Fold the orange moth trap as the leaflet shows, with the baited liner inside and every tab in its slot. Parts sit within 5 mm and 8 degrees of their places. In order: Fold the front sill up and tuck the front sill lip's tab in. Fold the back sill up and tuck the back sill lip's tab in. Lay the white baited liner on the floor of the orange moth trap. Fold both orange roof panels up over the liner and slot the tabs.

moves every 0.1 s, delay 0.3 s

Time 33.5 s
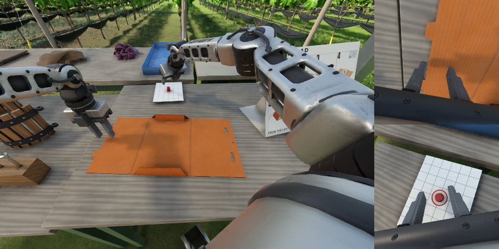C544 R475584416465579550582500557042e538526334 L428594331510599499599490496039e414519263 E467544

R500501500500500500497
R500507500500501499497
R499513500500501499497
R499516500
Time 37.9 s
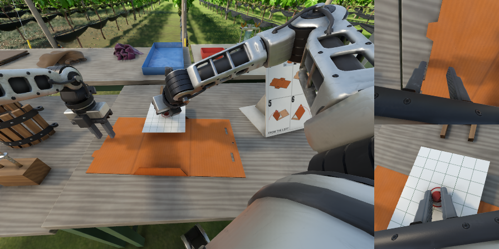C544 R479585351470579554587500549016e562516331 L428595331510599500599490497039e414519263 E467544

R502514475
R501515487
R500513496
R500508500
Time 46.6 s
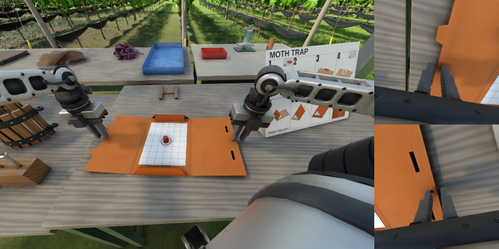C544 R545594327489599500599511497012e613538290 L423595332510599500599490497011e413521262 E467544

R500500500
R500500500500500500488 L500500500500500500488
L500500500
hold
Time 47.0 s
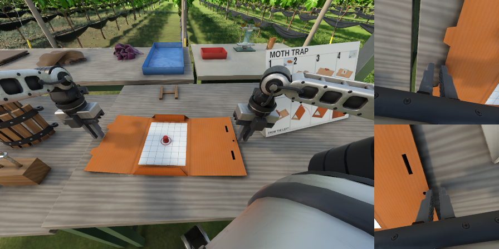C544 R548594327489599500599511497012e614539288 L421595332510599500599490496011e413520262 E467544

hold
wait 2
R499508500 L501506500
R498515500 L502512501
R498514501 L502512501
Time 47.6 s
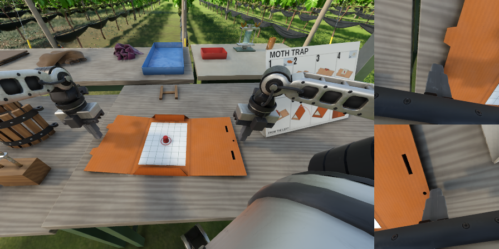C544 R548594327489599500599511497000e614539287 L420595332510599500599490496000e413520262 E467544

R498509500 L502508500
R496504500 L503504499
R495500500 L505500500
R496494500 L505494500
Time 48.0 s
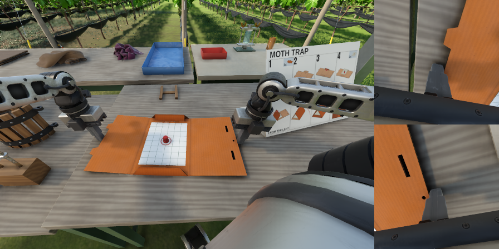C544 R547599328490599500599510497000e613538289 L421599332510599500599490497000e414523263 E467544

R496487500 L505486500
R495479500 L507478500
R493473500 L510473500
R489469500 L513470500
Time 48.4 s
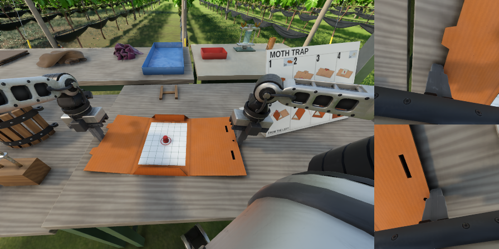C544 R546599327490599500599510497000e613537290 L422599332510600500599490497000e414522263 E467544

R486467501 L517469499
R482466501 L521469499
R478467501 L524471499
R474469501 L527474500
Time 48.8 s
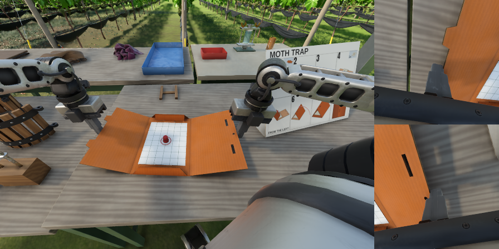C544 R542586328490599500599510497000e611536294 L426586332509600500599491497000e414514261 E467544

R472471501 L529478499
R470475501 L530482499
R467478501e477477525 L530486499
R465482501 L531491499
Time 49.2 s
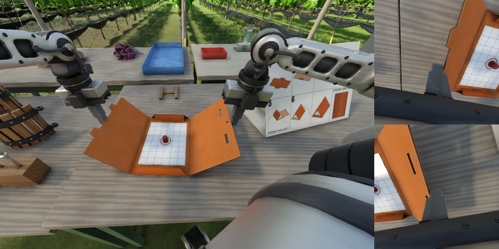C544 R533572328490599500599510497000e604529305 L436574331510600500599490496000e418507261 E467544

R464486501 L531495499500500498500
R464493501500500503500 L531502499500500494500
R464499501500500507500 L531508499499500489500
R465506501501500511500 L529513499499500484500
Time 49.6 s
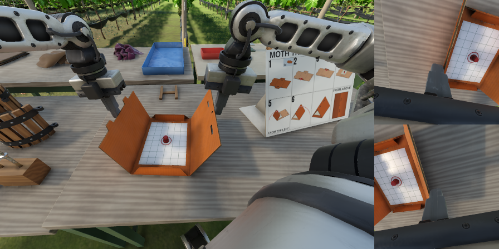C544 R518563329490599500599510497000e592519316 L450569331510599500599490496000e424503263 E467544

R468510501501500515500 L524516500499499482500e490518502
R472514501500500517500 L520518500500500481500
R476516501500500518500 L517518500500500482500
R479516501501500518500 L514518500499500485500
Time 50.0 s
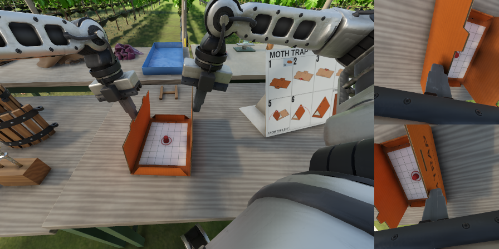C544 R503564329478598501598522497000e586518320 L463573330528596499596471497000e422509264 E467544

R483515501501500517500 L511516500500500488500
R488513501500500513500 L508512500500500491500
R491510501500500510500 L505509500500500495500
R495506500 L502506500500500498500
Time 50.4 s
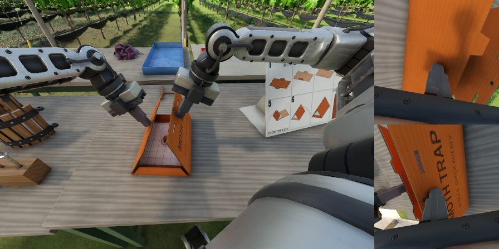C544 R493570329456590501590544497000e589523319 L469579330549587498587451497000e418517265 E467544

hold
R499500500500500500500 L500501500
hold
hold
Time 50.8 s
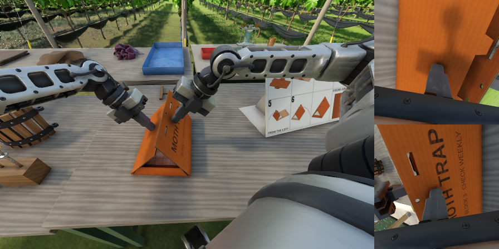C544 R489574330443582502582557497000e592526317 L472583330557582498582443497000e416523265 E467544

R499501500 L500500500
R498502500
R497502500
R497502500
R496503500
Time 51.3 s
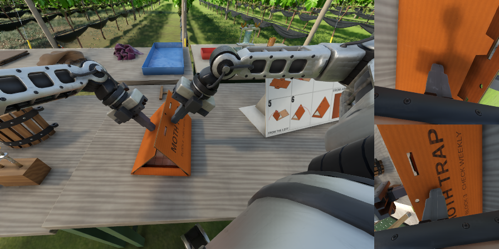C544 R489574330443582502582557497000e592526317 L472583330557582498582443497000e417523265 E467544

R495504500
R495504500
R495504500
R495504500
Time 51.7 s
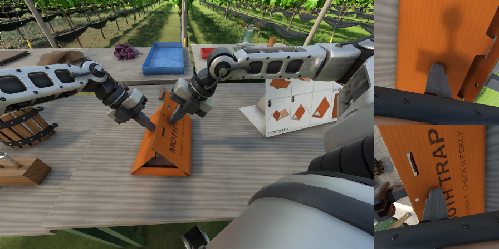C544 R487575330443582502582557497000e590526319 L472583330557582498582443497000e417523265 E467544

R496503500 L500500500
R498502500
hold
hold
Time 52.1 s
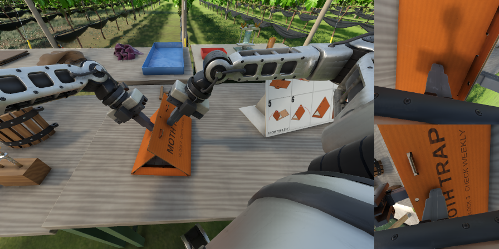C544 R485577330443582502582557497000e588526320 L472583330557582498582443497000e417523265 E467544

R504498500500500497500 L495497500500500502500
R510495500500500494500 L489493500500500506500
R514491499500500492500 L484489501500500509500
R518488499500500490520 L482486501500500510522
R523483500500500489500e503490496 L479479501501500511500
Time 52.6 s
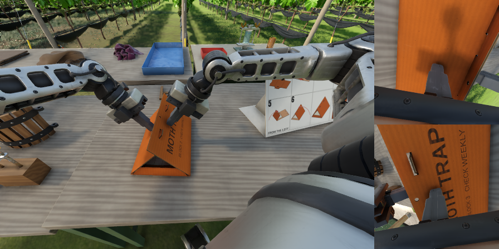C544 R486577330444583502583556497000e588526320 L471583330556583498583444497000e416522264 E467544

R528478499499500489540e507490493 L478472501501500511537
R531475499499500489531 L478466500500500511500
R531474499500500489528 L479465500500500510519
R527477499500500491500 L482469500500500509500
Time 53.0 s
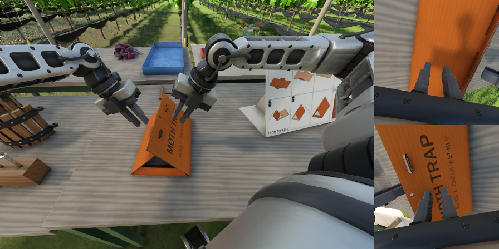C544 R494571329457590502590544497020e589523319 L463576330543590499590457497022e417514263 E467544

R521482499500500493500 L486475501500500507500
R512490500 L493486501
R504497500
R500500500499500499500
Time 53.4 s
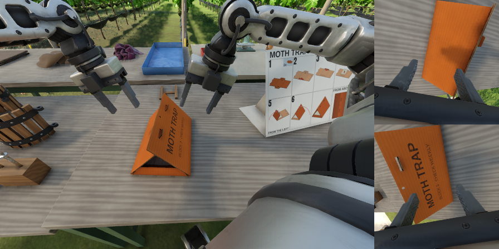C544 R508559329472596501596528497070e593520315 L453560331528596499596472497069e420503261 E467544

hold
hold
hold
hold
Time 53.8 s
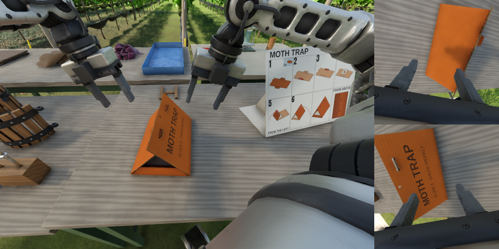C544 R510557329474597501597526496070e593520315 L452558331526596499596474497069e421503261 E467544

hold
hold
hold
hold
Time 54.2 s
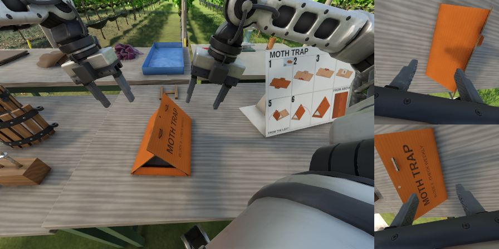C544 R510557329474597500597526496070e593520315 L452558331526596499596474497069e421503261 E467544

hold
hold
hold
hold
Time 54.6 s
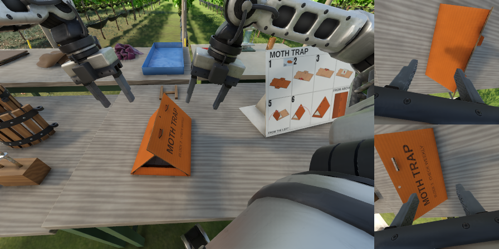C544 R510558329474597501597526496070e593520315 L452558331526596499596474497069e421503261 E467544

done
